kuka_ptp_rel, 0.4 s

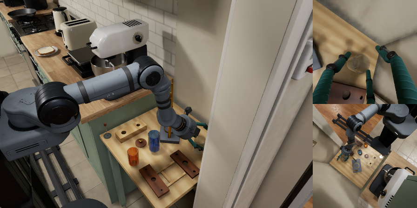R joints 55 -55 78 91 18 -37 98, 716 -146 83, 67 -7 -74, 73 -10 68, 92. Torso joints 882. Base. Camera 184 -699 890, 35 70 -62, 89 -46 -1

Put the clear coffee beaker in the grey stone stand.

PTP_REL {A1 -0.34, A2 0.44, A3 0.80, A4 -0.96, A5 -0.13, A6 0.19, A7 -0.08}
